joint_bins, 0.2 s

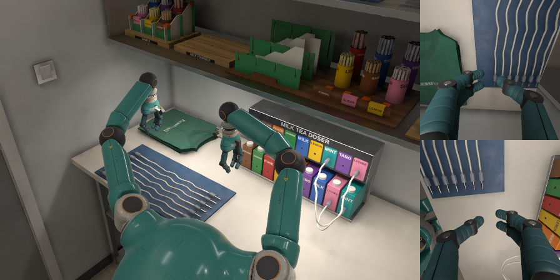R joints 145 25 -83 63 115 -101 83, 497 84 186, 0 -7 -100, 97 -23 1, 20, tips 0 -19 146, 12 18 147, -12 18 147. L joints 121 81 -68 52 88 -110 -14, 577 513 188, 3 6 -100, -97 23 -2, 20, tips 0 19 146, 12 -18 147, -12 -18 146. Torso joints 367. Base. Camera -539 -392 1060, 73 40 -55, 48 -88 0

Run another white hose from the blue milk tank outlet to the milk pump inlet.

127 130 128 130 128 128 128 42 128 128 128 128 128 128 128 128 128 129 127 128 129 128 127 129 40 128 128 128 128 128 128 128 128 128 128 129 150 132
